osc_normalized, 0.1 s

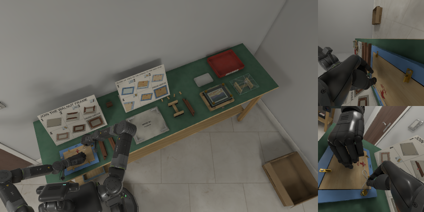R 452 -106 46, 7 13 -99, 45 88 15, 0, tips 15 41 126, 17 51 125, 6 44 67, -10 42 59, -21 41 53. L 390 -46 45, 62 -31 -72, 43 90 -2, 5, tips 15 -32 125, 16 -62 126, 7 -43 74, -10 -40 66, -21 -39 60. Base. Camera -244 -359 1709, 41 -21 -89, -43 -90 1

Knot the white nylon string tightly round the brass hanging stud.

[-0.031, 0.000, -0.005, -0.012, 0.001, -0.069, 1.00, 0.000, 0.000, 0.000, 0.000, 0.000, 0.000, 0.000, 0.000, 0.000, 0.000, 0.000, 0.000, 0.000, 0.000, 0.000, 0.000, 0.003, -0.028, 0.012, 0.024, -0.005, 0.89, 0.000, 0.000, 0.000, 0.000, 0.000, 0.000, 0.000, 0.000, 0.000, 0.000, 0.000, 0.000, 0.000, 0.000, 0.000, 0.000, 0.000, 0.000]
